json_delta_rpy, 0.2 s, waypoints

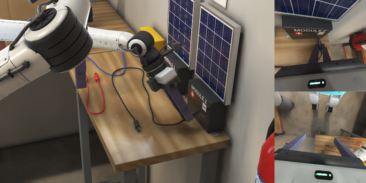R 373 3 285, 0 0 -100, 0 100 0, 128. L 699 59 53, 46 -34 -82, 5 -91 40, 15. Camera 260 -918 767, 24 83 -51, 96 -27 1

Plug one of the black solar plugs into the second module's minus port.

{"right": {"position": {"x": 0.1, "y": -0.1, "z": 0.0}}, "left": {"position": {"x": 0.0, "y": 0.6, "z": 0.5}, "grip": 0.00}}
